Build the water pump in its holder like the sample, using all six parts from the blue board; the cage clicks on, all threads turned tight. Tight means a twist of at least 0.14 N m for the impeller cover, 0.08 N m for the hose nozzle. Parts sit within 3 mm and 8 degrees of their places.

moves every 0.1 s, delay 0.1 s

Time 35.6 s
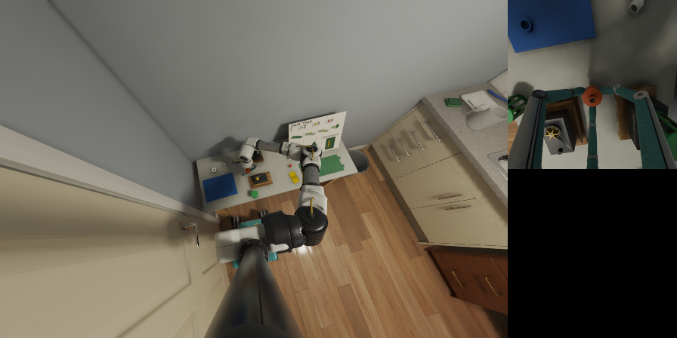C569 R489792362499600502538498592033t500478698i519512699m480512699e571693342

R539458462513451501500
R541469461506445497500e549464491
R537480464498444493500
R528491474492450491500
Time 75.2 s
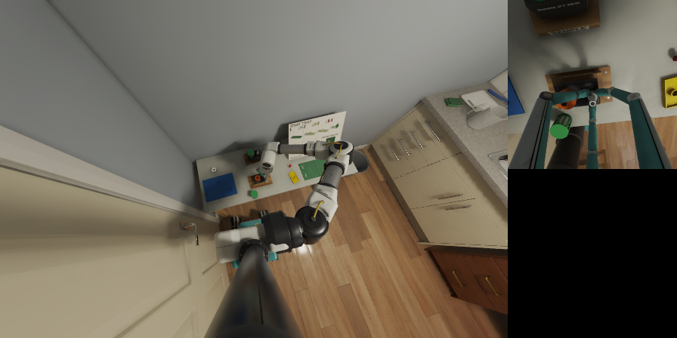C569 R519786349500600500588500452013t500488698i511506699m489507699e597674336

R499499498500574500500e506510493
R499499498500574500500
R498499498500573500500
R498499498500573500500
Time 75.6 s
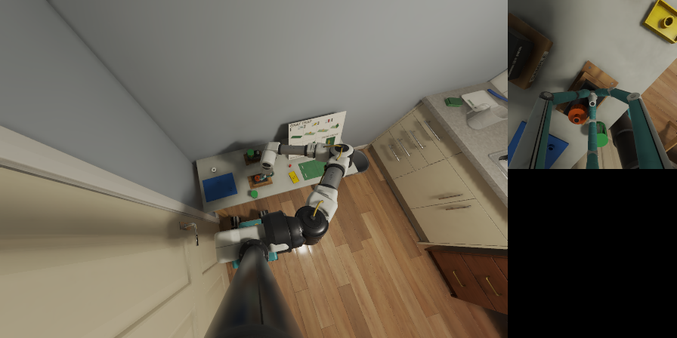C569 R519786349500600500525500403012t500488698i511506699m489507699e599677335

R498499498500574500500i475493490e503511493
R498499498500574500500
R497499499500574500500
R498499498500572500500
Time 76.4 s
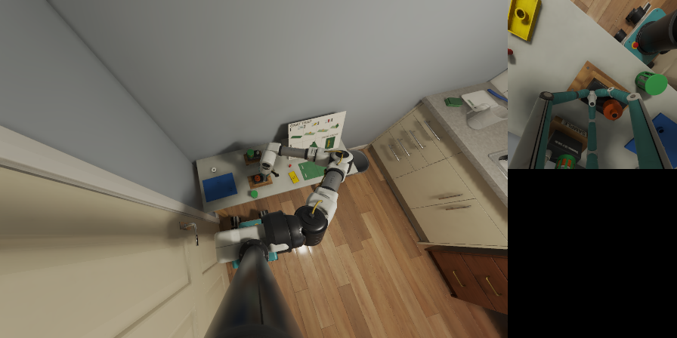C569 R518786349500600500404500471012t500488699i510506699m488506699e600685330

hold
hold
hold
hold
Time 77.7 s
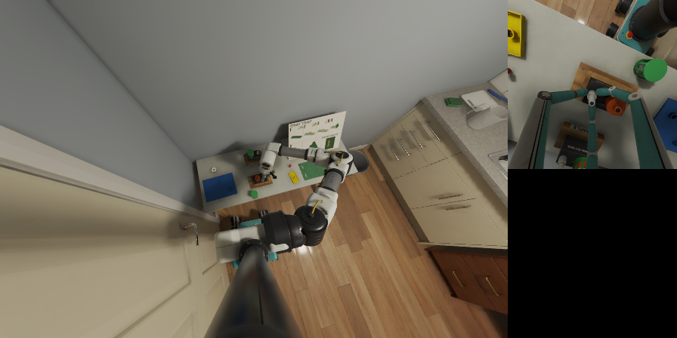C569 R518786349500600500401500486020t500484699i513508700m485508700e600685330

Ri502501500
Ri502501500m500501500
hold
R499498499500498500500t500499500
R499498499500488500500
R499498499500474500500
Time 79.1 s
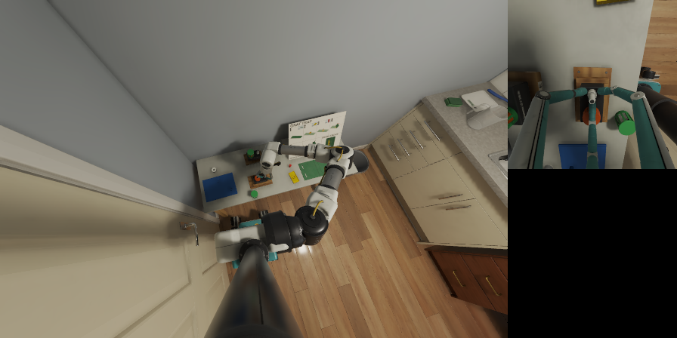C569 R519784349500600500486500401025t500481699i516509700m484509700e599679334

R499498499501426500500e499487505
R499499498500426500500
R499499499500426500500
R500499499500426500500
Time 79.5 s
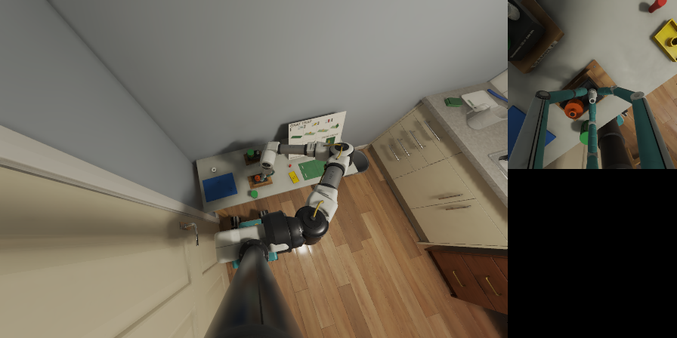C569 R518784349500600500563500422025t500481699i516509700m484509700e598675336

R500499499500426501500e499487504
R500499499500426501500
R499498499500426500500
R499499499500426500500
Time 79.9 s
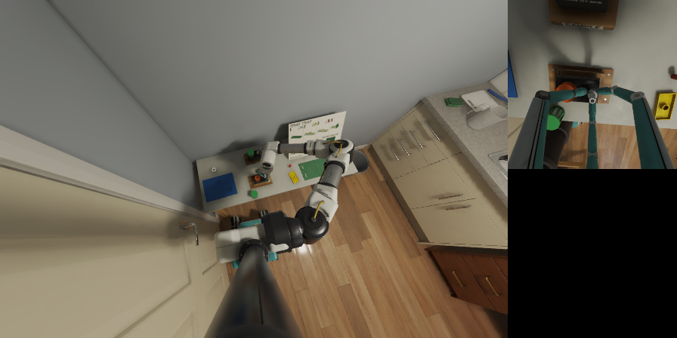C569 R519784349500600500600500492025t500481699i516509700m484509700e597672337

R499499499500426500500e496489505
R499499499500426500500
R499498499500426500500
R499499499500426500500
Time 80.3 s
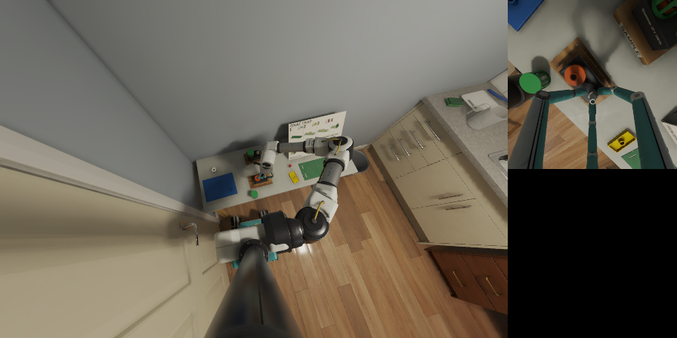C569 R519784349500600500574500567025t500481699i516509700m484509700e595668339

R499499499500426500500e497488504
R499500499500426501500
R499500499500426500500
R499501498500427500500e496490504
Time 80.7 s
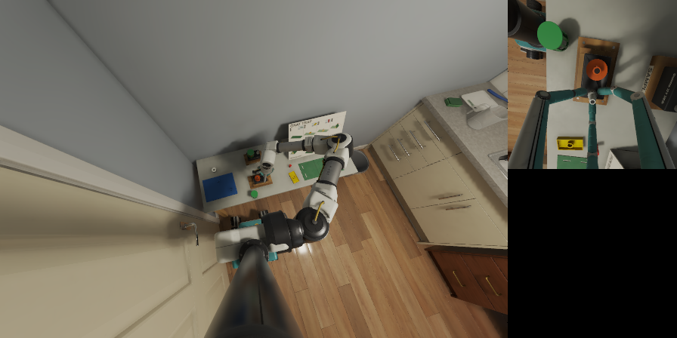C569 R518785349500600500502500600025t500481699i516509700m484509700e593665341

R500501499500436500500
R500501499500448500500
R499501499500466500500
hold
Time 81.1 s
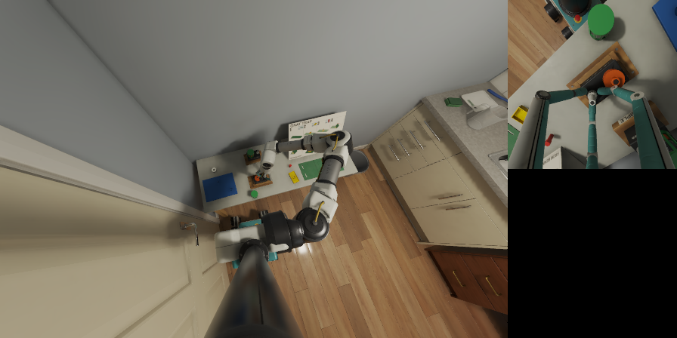C569 R519785349500600500439500579025t500481699i516509700m484509700e592662342

hold
hold
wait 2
Rt500502500i498498500m503498500
Rt500507500i496497500m505497500
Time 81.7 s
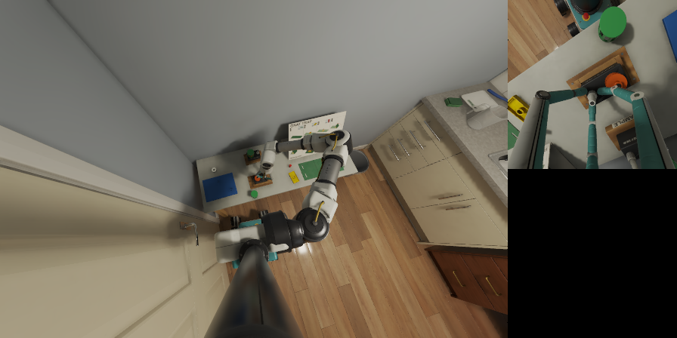C569 R519785349500600500431500572025t500481699i516509700m484509700e591662343

Rt500504500i496498500
Rt500504500i495498500m501499500
Rt500503499i495498498m505497498
Rt500509497i489494495m513493495
R500499499500502500500t500512495i485491493m518490492
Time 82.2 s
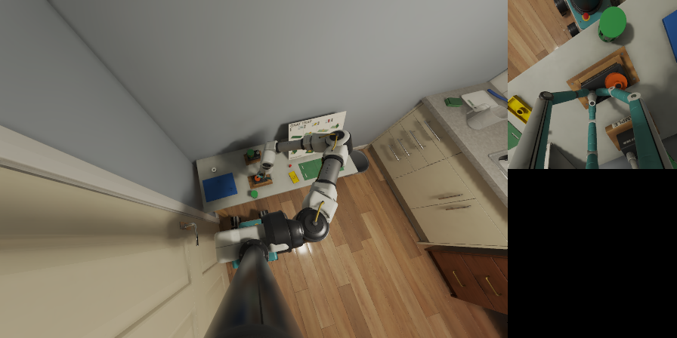C569 R519785349500600500431500572016t500486699i512507700m487508700e591662343

R500499499500512500500t500511496m517490493
R499499499500526500500e503502498
R499499499500544500500i485493494
R499499499500558500500i484494494m516489493
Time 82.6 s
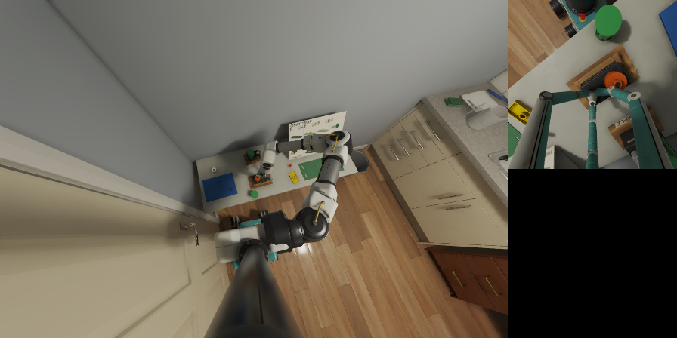C569 R519786348500600499439500579013t500488698i512505699m489508699e591662342

R499499499500567500500t500511496i483494494m516488493
R499499499500571499500
R500499499500573499500i482494493m517487492e508510494
R500499499500573499500t500512496
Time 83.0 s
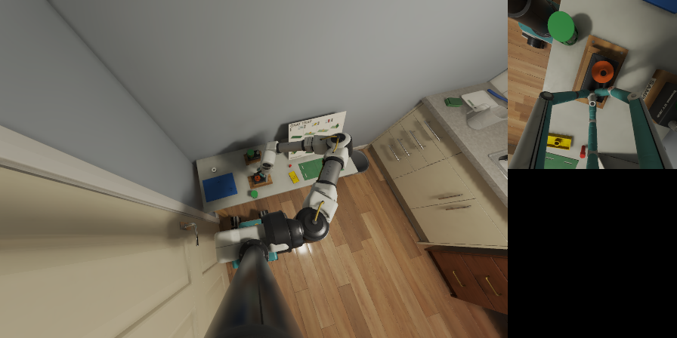C569 R518786349499600499502501600013t500488698i511505699m488508699e593665341

R500499499500573500500m518487492
R499499498500574500500i481493493
R499499498500574500500m519487491e508510493
R499499498500574500500t500513495i480492492
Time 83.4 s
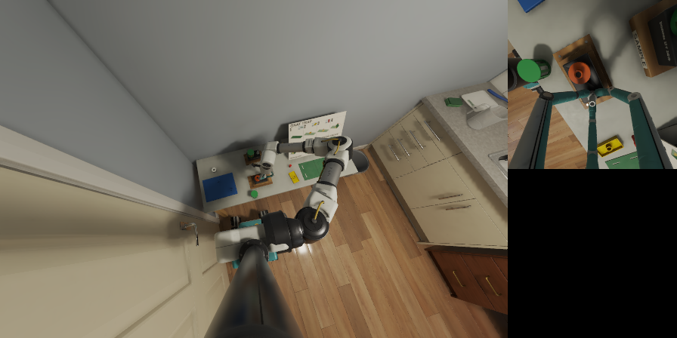C569 R519786349500600499573501568013t500488698i511505699m488507699e595669339

R499499498500574499500t500514495i479492491m521485490
R499499498500573499500t500515495i478491491m522485490
R499499498500573499500
R499499498500573500500e506510493
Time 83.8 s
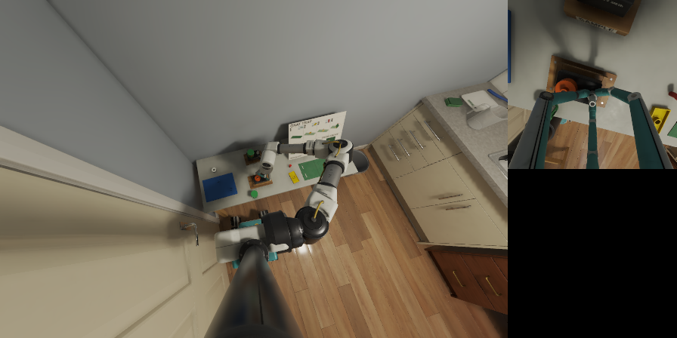C569 R519786349500600499600500493012t500488698i511505699m488507699e597672337

R499499498500574500500
R499499498500574500500
R499499498500574500500i477492491m521484490
R498499498500574500500e505511493
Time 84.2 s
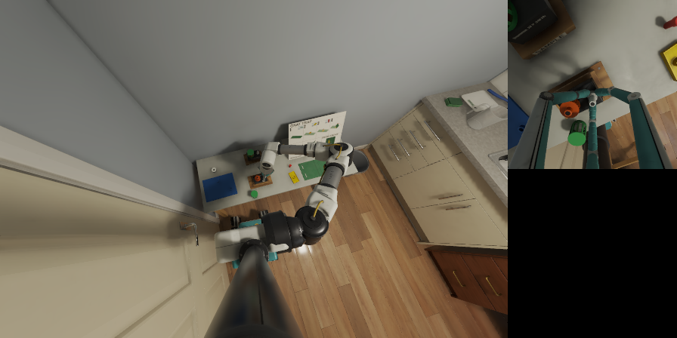C569 R519786349500600499564500423012t500488698i511505699m489507699e598676335

R498499498500574499500
R498499498500573499500
R498499498500573500500
R498499498500573500500e504511492
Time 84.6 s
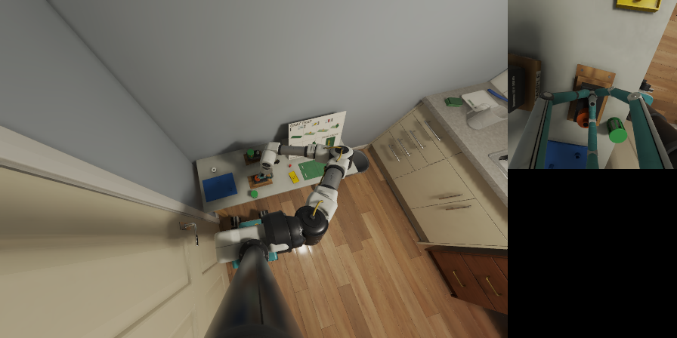C569 R519786349500600499488500401012t500488698i511505699m488507699e599680333

R498499498500574500500
R498499499500572500500
R498499499500564500500
R498499499500552500500i478493491m522486490
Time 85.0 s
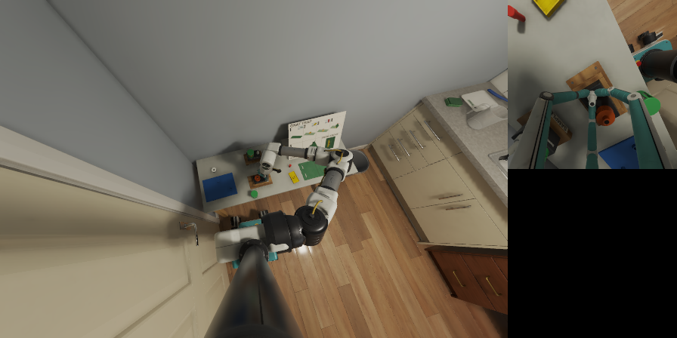C569 R519786349500600499420499440012t500488698i510505699m488506699e600684331

R498499499500534500500
hold
hold
hold
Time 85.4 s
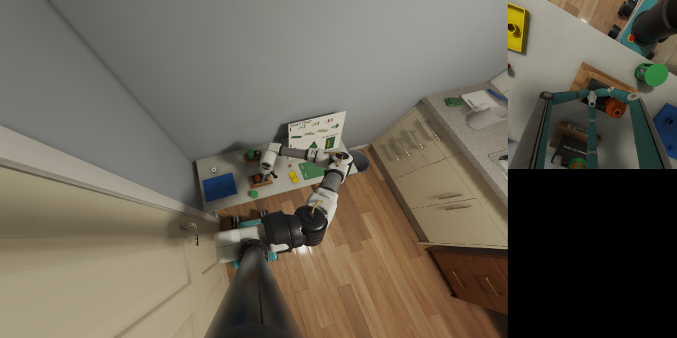C569 R518786349500600499402499481012t500488698i510505699m488506699e601686329

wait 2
Rt500511496i483495494m517490493
Rt500504499i494498498m506496498
Rt500499500i501500500m499500500
Rt500499500i501501500m499501500
Rt500499500i501501500m499501500
Rt500499500i501502500m498501500
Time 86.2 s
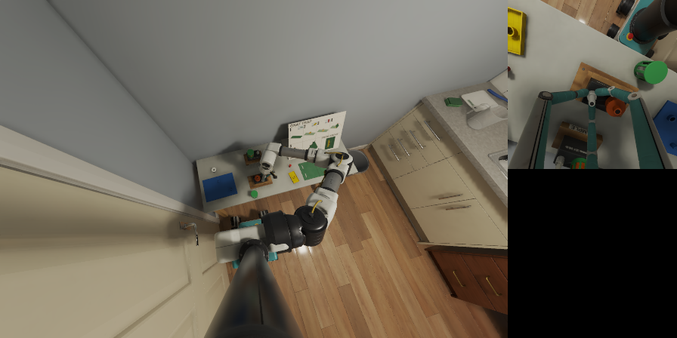C569 R518786349499600499401499483017t500485699i512506699m486507699e601686329

Rt500498500i502502500m498501500
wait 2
Ri501501500
Rt500499500i502501500m500501500
R500498499t500498500
R499498499500498500500e501496501
R499498499500488500500e501494502
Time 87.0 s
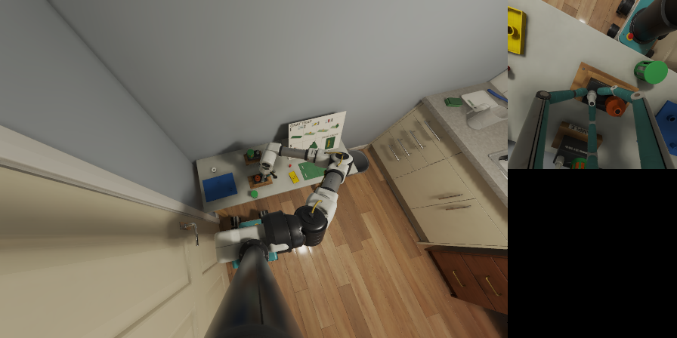C569 R518786349499600499401499483024t500482699i516509699m484509699e601686329

R499498499501475500500
R499497499501457500500t500500501m499500500
R500496499501443500500
R500496499500434499500e500487506
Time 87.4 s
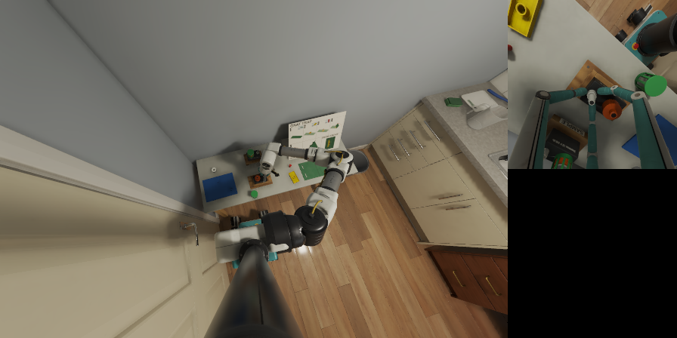C569 R518786349499600500411499454025t500481700i516509699m484509700e601685330

R500496499500430499500e499486507
R499497499500429500500e498486507
R499497498500428500500
R499498498500428500500
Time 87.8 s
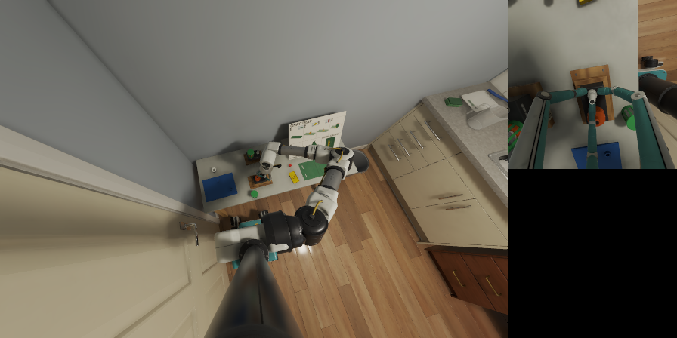C569 R519785349500600500467500406025t500481700i516509699m483509700e600680333

R499498499500428500500
R499499499500428500500e498488505
R499499499500427500500
R499499499500427500500
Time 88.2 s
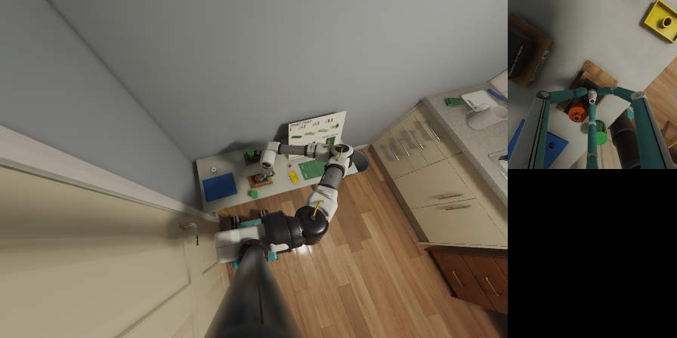C569 R519785349500600500544500410025t500481700i516509699m483509700e599677335

R499499499500427500500e498488505
R500499499500428500500
R499499499500428501500
R499499498500428501500e498489504
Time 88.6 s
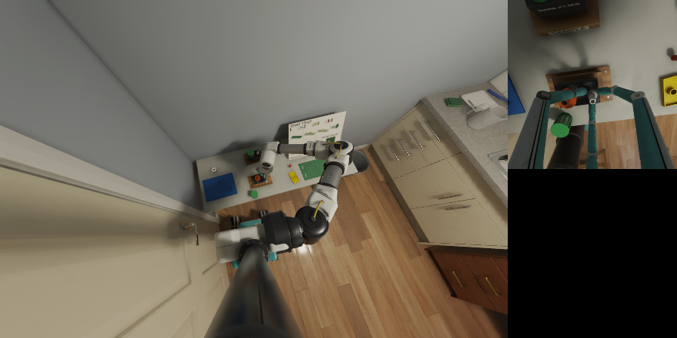C569 R519785349500600500595500470025t500481700i516509699m483509700e597674337

R499499499500428501500
R499500499500428500500
R500501499501429500500e495489505
R500502499500438500500
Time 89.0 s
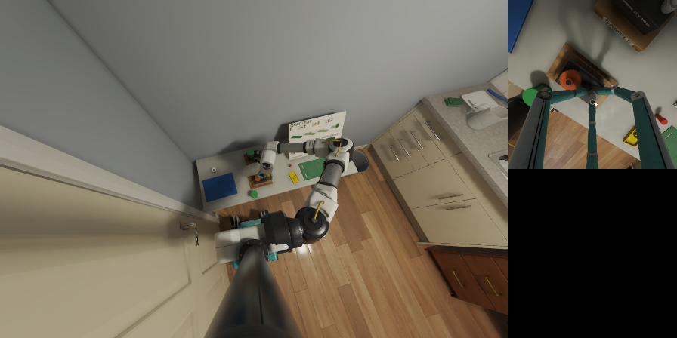C569 R518785349500600500589500546025t500481700i516509699m483509700e596670338

R499501499500449500500
R499501499500467500500
hold
hold
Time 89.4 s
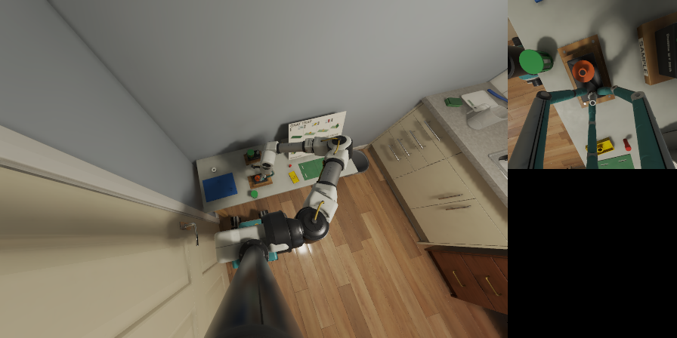C569 R518786349500600500553500585025t500481700i516509699m483509700e594668340

hold
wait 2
Rt500504500i498499501m503499500
Rt500506500i496498501m505498500
Rt500506500i496498500
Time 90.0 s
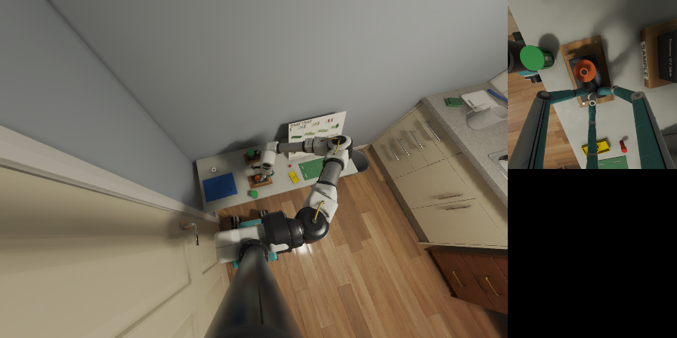C569 R518786349500600500550500587024t500482700i516509699m484509700e594668340

Rt500505500i495497500m504497500
Rt500504499i496498499m504498499
Rt500510496i487493495m512493495
Rt500517493i480488491m520488491
Rt500518492i477487489m523486489
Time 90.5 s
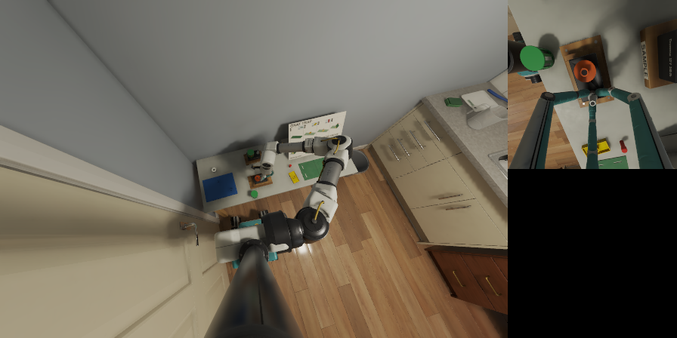C569 R519786349500600500550500587014t500488699i511507700m488507700e594668340

R500498499500502500500t500517493
R500499499500511500500
R500499499500524500500t500516494
R499499498500542500500
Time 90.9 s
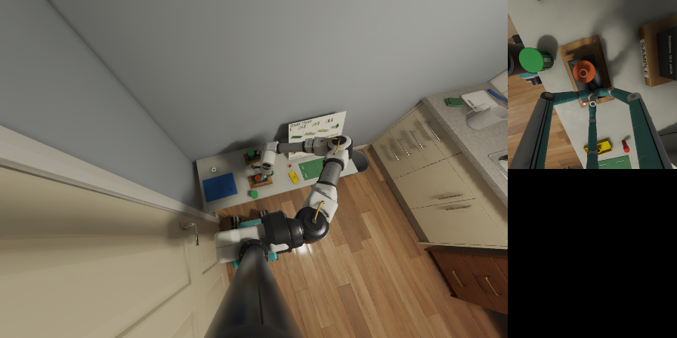C569 R519786349500600500555501583012t500489699i511506699m489507699e594668340

R499499498500556500500
R499499498500565500500i477490490e506509494
R499499499500569500500
R499499499500570499500
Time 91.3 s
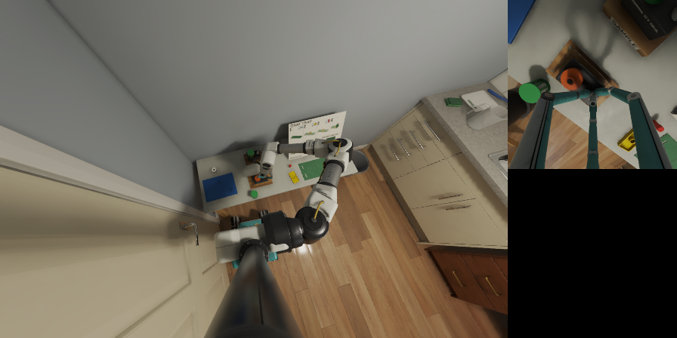C569 R518786349499600500593501538012t500489699i512505699m489508699e596671338

R499499499500571499500i476491490m521484490
R500499498500571500500e506510493
R500499498500571500500
R499499498500571500500
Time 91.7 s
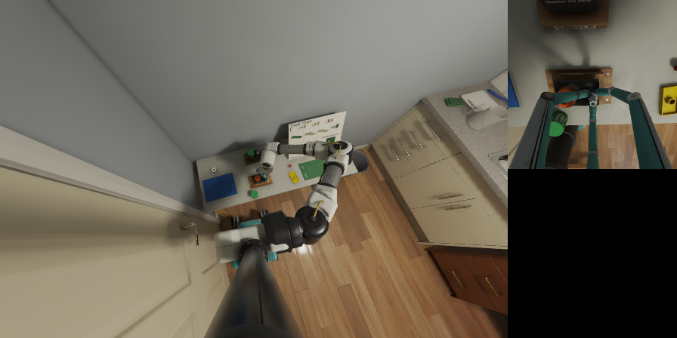C569 R519786349500600500592500462012t500489699i511505699m489508699e597674337

R499499498500571500500
R499499498500571500500i475492490e505511493
R499499498500571500500
R499499497500571500500
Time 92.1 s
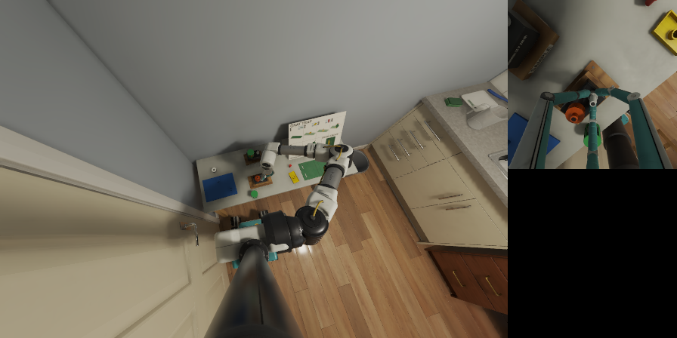C569 R519786349500600500539500408012t500489699i511506699m489507699e599677335

R498499497500571500500
R498499498500571500500e504510493
R498499498500570500500
R498499498499564500500i475493489m520483489
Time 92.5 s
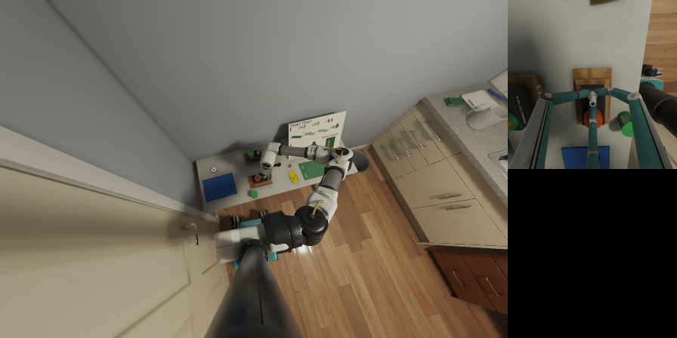C569 R519786349500600500454500411012t500489699i512504699m490509699e600682332

R498499498500558500500i474495490m519482490
R498499498500549500500i472498490m517480490
R498499498500541500500
R498499498500533500500i471501490m515477490e503502497
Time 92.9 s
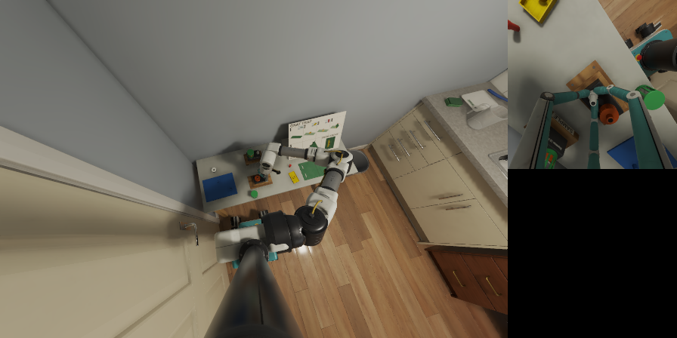C569 R519786349500600500416500446012t500489699i513501699m492510699e600684331

R498499498500528500500
R498499498500523500500i470505490m512474490
R497499498500519500500m511471490
R497498500500513500500i475507492
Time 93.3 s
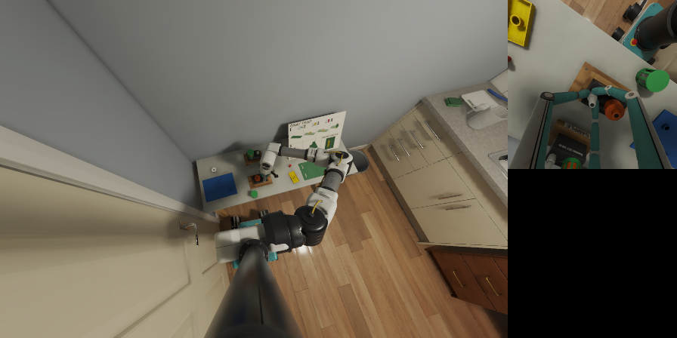C569 R519787348500600500403500476011t500489699i509501698m492512699e600686330

R498498501500508500500
hold
R498499500
R498499500t501517494i477506493
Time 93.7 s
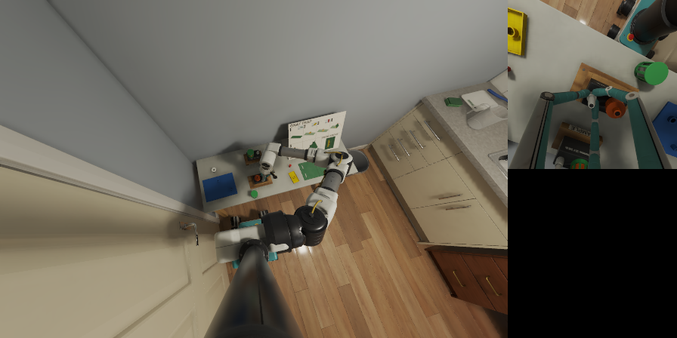C569 R519786348500600499401500483011t500489699i509501698m492512699e600686330

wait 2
Rt500508497i490500497m509489496
Rt500500499i500499500m500500501
Rt500499500i501501500m499500500
Rt500499500i500502500m498500500
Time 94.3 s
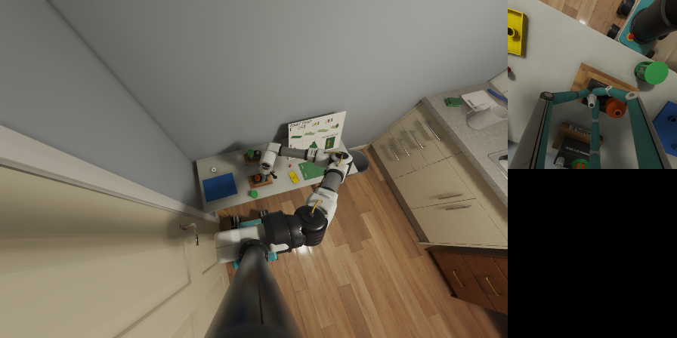C569 R519786349500600499401500483013t500488699i511500698m492513699e600686330

Rt500499500i500503500m497500500
Rt500498500i500502500m496501500
Rt500491500i507508500m491502500
Rt500486500i514513500m487503500
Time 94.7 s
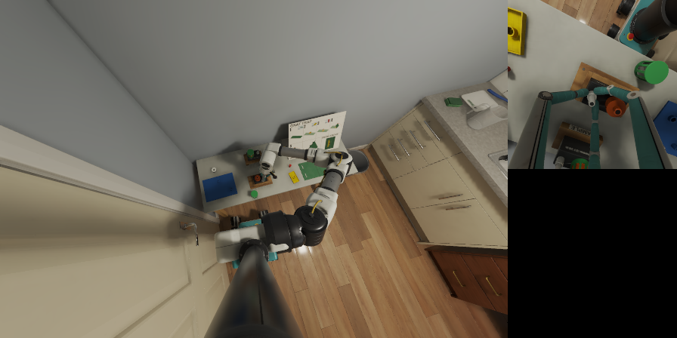C569 R518786349500600500401500483018t500485699i513502699m489514699e600686330

Rt500489500i512511500m490501500
Ri505505500m494500500
Ri500500501
Rm499499501
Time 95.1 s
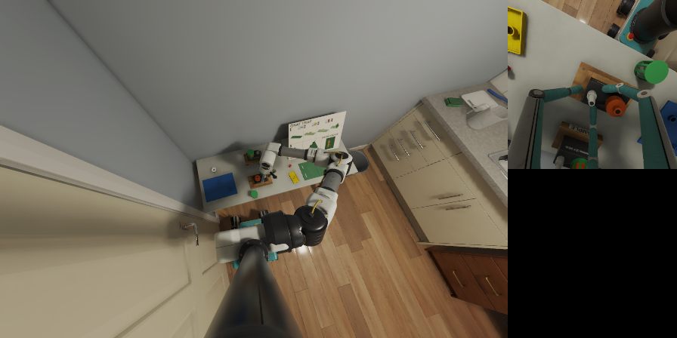C569 R518786349500600500401500483045t500471699i525515699m476515699e600686330

hold
Rm500499500
R499494499
R499485499
R493476500
R482470502
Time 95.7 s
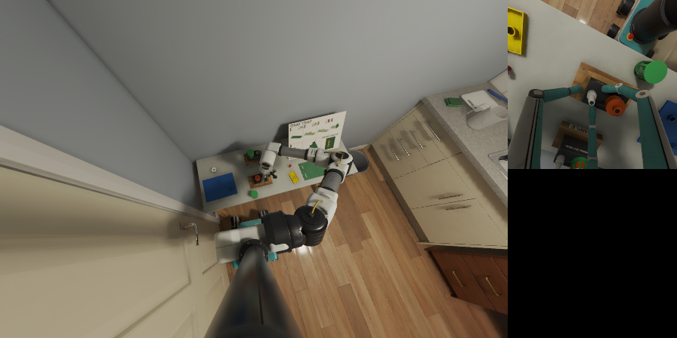C569 R518785349500600500401500483044t500471699i525514700m476514699e601686330

R466472505503499501500
R449480507508495504500
R437490507513490506500e465506520
R431497507517484508500e462507519
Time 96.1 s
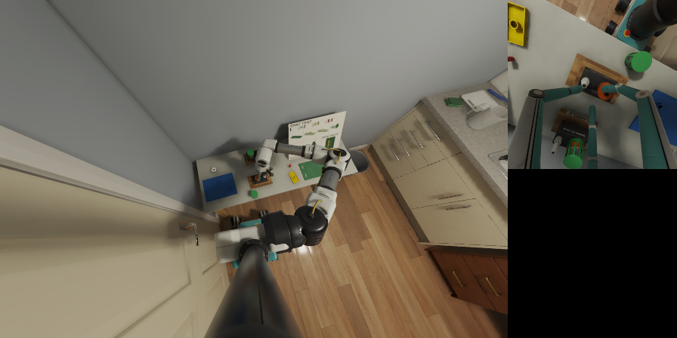C569 R510777350498600502402499482044t500471699i525514700m476514699e596685334

R429500508519479508500
R429503508520474508500
R429504508520472508500
R429506508518471506500e460510511
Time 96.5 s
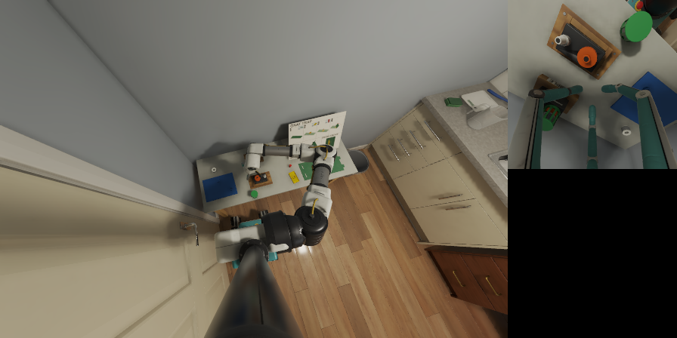C569 R487777355488597520408497462044t500471699i525514700m476514699e583687340

R429507510516471504500e455506512
R428508511512471501500e448503513
R428510512510471498500e443500513
R428511512508471496500
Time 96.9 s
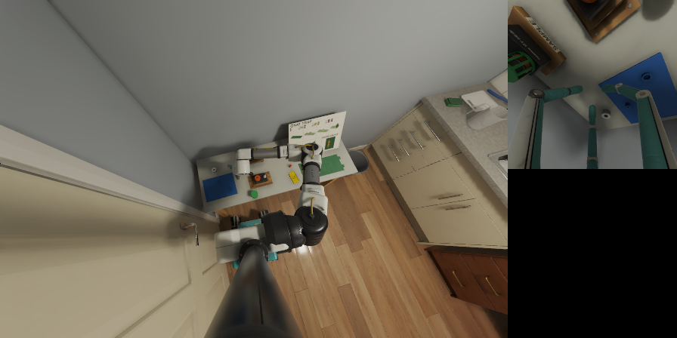C569 R464779359475592531425502434044t500471699i525514700m476514699e568690344

R429513512507472494500
R431515512506472493500
R437518510505473493500
R446520509504476493500
